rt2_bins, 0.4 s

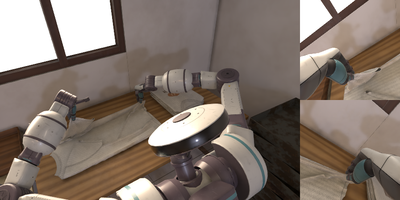R 925 -233 80, 12 0 -99, 99 -4 12, 0, tips 20 49 154, 31 62 155, 5 60 154. L 853 241 193, 12 1 -99, -99 -2 -12, 0, tips 23 -49 153, 31 -62 155, 8 -59 154. Base. Camera -186 318 962, 71 -40 -58, -52 -86 -3

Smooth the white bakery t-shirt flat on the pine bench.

0 115 127 126 126 104 129 254 128 128 128 128 128 128 128 128 128 90 129 115 129 104 115 255 128 128 128 128 128 128 128 128 128 128 128 128
